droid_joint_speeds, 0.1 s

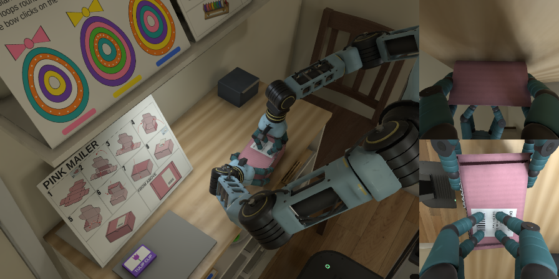R joints 51 17 -82 83 50 -80 64, 440 -21 74, 7 0 -100, 100 6 7, 18, tips 18 -16 131, 19 18 132, -19 18 131, -19 -17 131. L joints 41 37 -82 69 -47 39 -11, 445 63 40, 5 -82 -57, 100 7 -1, 104, tips 18 61 130, 19 -59 131, -19 -59 131, -19 60 131. Torso joints 852. Base. Camera 46 809 1066, 41 -54 -73, -80 -60 -1

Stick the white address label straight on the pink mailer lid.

[0.00, 0.00, 0.00, 0.00, 0.00, 0.00, 0.00, 0.77, 0.000, 0.000, 0.000, 0.000, 0.000, 0.000, 0.000, 0.000, 0.000, 0.000, 0.000, 0.000, 0.00, 0.00, 0.00, 0.00, 0.00, 0.00, 0.00, 0.24, 0.000, 0.130, -0.020, -0.010, -0.230, -0.020, -0.010, -0.181, -0.020, -0.010, 0.150, -0.020, 0.000, 0.000, 0.000, 0.00]
